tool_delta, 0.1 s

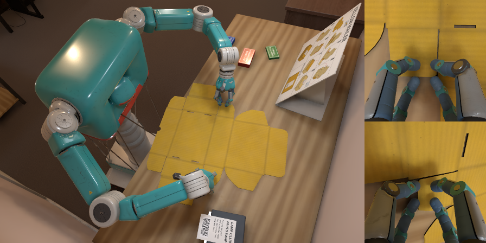R -19 920 330, 12 91 39, 86 -29 42, 24, tips 0 -19 124, 19 0 123, 0 19 123, -21 0 124. L 79 920 686, -9 92 -39, -85 -27 -44, 26, tips 0 19 123, 18 0 123, 0 -20 124, -19 0 124. Base. Camera 939, -10 83 54, 99 12 0

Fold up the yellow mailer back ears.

R501501503487514500502t500499500i501500500m500500500r502500499 L501501503485513500501t500500500i500500499m500499501r497500501
